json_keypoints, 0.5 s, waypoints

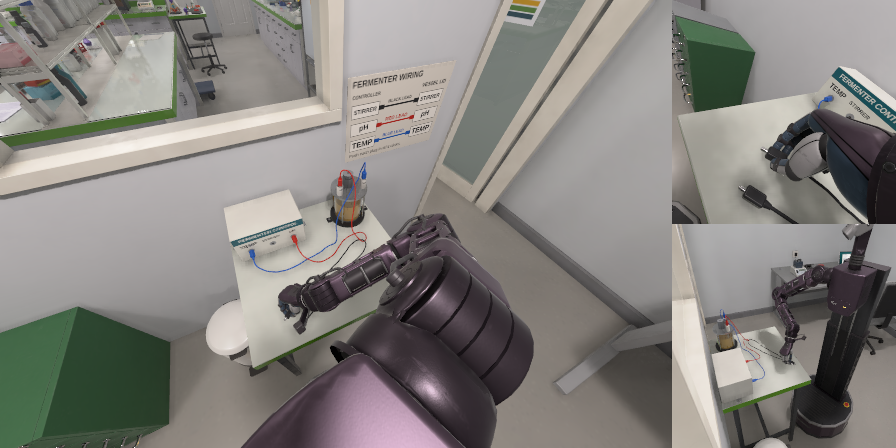R 342 -127 49, -2 22 -97, 99 11 0, 9, tips 12 28 104, 20 50 106, 5 51 105, -8 34 48, -18 34 43. Base. Head -48 51. Camera 101 -59 703, 43 -47 -77, -74 -67 0
{"arm": {"points": [344.7, -153.7, 165.7, 327.5, -128.5, 48.8, 356.5, -125.2, 48.9], "thumb": [12.5, 28.4, 104.4], "index": [20.2, 49.6, 105.8], "middle": [4.7, 50.8, 105.0], "ring": [-8.2, 34.3, 47.7], "little": [-18.3, 34.4, 43.5]}, "base": [0.0, 0.0, 0.000], "head": [-0.835, 0.884]}

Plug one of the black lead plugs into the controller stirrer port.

{"arm": {"points": [390.6, -187.6, 177.4, 368.4, -132.4, 72.7, 387.9, -134.8, 69.3], "thumb": [14.4, 43.5, 98.8], "index": [18.4, 40.5, 102.7], "middle": [4.5, 44.0, 102.1], "ring": [-8.2, 34.4, 47.4], "little": [-18.0, 34.4, 43.5]}, "head": [-0.833, 0.883]}
